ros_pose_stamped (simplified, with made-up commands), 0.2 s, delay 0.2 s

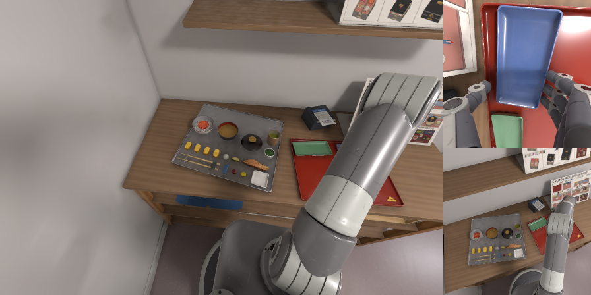R 614 -352 37, 10 2 -99, -98 -15 -10, 107, tips 0 -66 176, 30 65 178, 0 64 178, -30 64 178. Base. Camera 11 170 766, 56 11 -82, 19 -98 0
pose: {position: {x: 0.6145, y: -0.3519, z: 0.0366}, orientation: {x: -0.759, y: 0.649, z: -0.033, w: 0.040}}
gripper: {position: 0.1068}
thumb: {thumb_x: 0.0000, thumb_y: -0.0659, thumb_z: 0.1761}
index: {index_x: 0.0303, index_y: 0.0651, index_z: 0.1783}
middle: {middle_x: 0.0000, middle_y: 0.0642, middle_z: 0.1781}
ring: {ring_x: -0.0303, ring_y: 0.0637, ring_z: 0.1779}
base: {forward: 0.0000, left: 0.0000, turn_left: 0.000}

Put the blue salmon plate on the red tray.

pose: {position: {x: 0.6320, y: -0.3489, z: 0.0393}, orientation: {x: -0.759, y: 0.649, z: -0.034, w: 0.041}}
gripper: {position: 0.1071}
thumb: {thumb_x: 0.0000, thumb_y: -0.0665, thumb_z: 0.1759}
index: {index_x: 0.0303, index_y: 0.0633, index_z: 0.1783}
middle: {middle_x: 0.0000, middle_y: 0.0640, middle_z: 0.1781}
ring: {ring_x: -0.0303, ring_y: 0.0641, ring_z: 0.1779}
